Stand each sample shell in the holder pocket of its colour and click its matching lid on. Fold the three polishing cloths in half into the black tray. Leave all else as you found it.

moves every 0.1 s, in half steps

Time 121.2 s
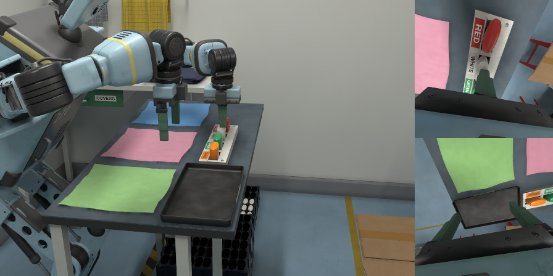C522 R469616548499600500517500599110e411572500 L506644630501600499599499483000e471601700

R500504510500506500500 L496522501503500503510
R497508521500512500494 L494506501
R495512536500518500500 L493486504
R491514548500524500490 L492468508500500500504
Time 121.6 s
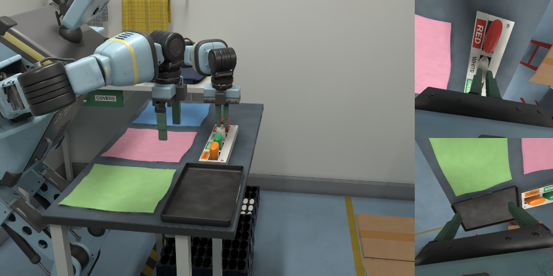C522 R469617552499600500525501597104e412572501 L505643631500600501599500483010e471600699

R487516555500530500500 L486464518
R485516557500534500495 L476478527500500500503
R488518559502534500500e522488523 L467494535
R488518561502534500496 L462500538500500502504
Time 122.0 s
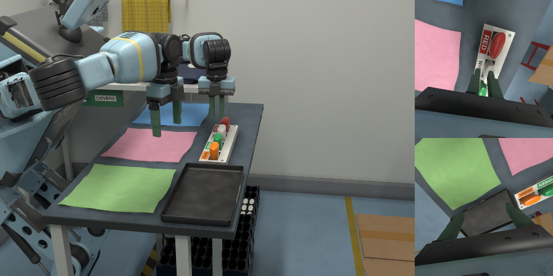C522 R466621564499600500547501588094e417570505 L500638636500600500599500483017e470599706

R486518561500534500500 L463502540
R486520561500534502495 L462502538500500500503
R486520561500534502500 L462504538
R486518561502534500495 L463504540500500502504e485498547
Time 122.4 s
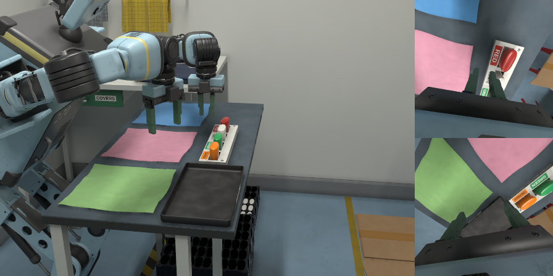C522 R463624575499600499565501576085e423569512 L493638643500600500599500483024e467600716

R486518561502534500500e526486537 L463502540
R486518561500534500495 L462502538500500502504
R486518561500534500500 L462502538
R486520559502534500495 L463502540500500502503
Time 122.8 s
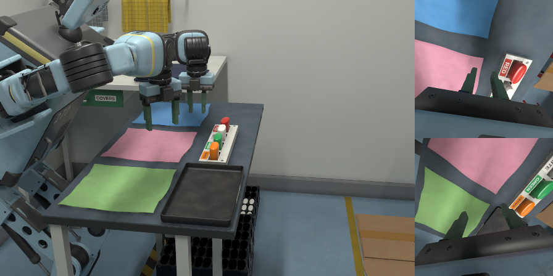C522 R460628588499600499582501557075e429566521 L485638652500600500599501483032e463600726

R486520559502534500500 L463502540
R486518561500534500495 L462502538500500500504
R486518561500532500500e524486554 L462502538
R486518561500532500496 L463502540500500500503
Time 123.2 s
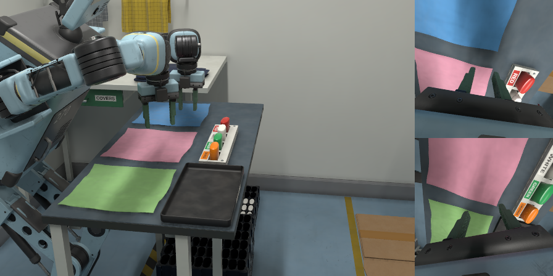C522 R457633603500600500595501532065e435565531 L476639661500600500599500483039e458601735

R486518561500534500500 L461502541
R486518561502534500495 L463502540500500502504
R486518561502534500500 L462502538
R486518559500534500496 L462502538502500501503
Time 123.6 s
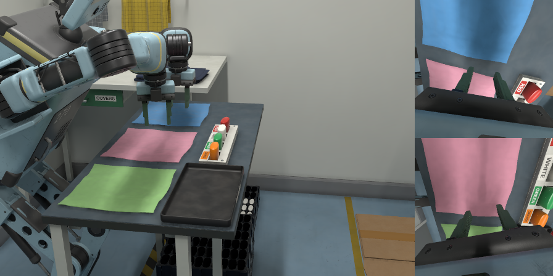C522 R454637616500600500600500507056e439563543 L468639670499600500599501483046e452601744

R487518555500532500500 L466502535
R489516548502528500500 L469502532
R491512539502522500500 L475502525
R495508528500514500500 L484502516
